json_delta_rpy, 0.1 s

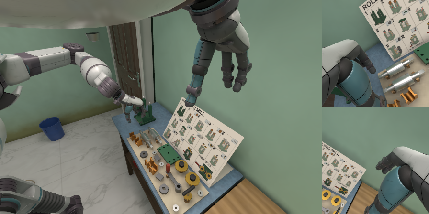R 580 -381 564, 0 0 -100, 100 0 0, 119, tips 21 -14 152, 30 130 154, 6 130 155. L 567 92 184, -1 -1 -100, -100 2 0, 44, tips 21 -10 153, 21 -94 154, 8 -54 93. Camera 311 -566 721, 46 70 -56, 83 -55 -1

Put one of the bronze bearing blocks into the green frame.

{"left": {"position": {"x": -10.4, "y": 1.4, "z": -11.1}, "grip": 0.27, "thumb": {"thumb_x": 0.2, "thumb_y": -3.2, "thumb_z": -0.1}, "index": {"index_x": 0.3, "index_y": 1.1, "index_z": 0.0}}}
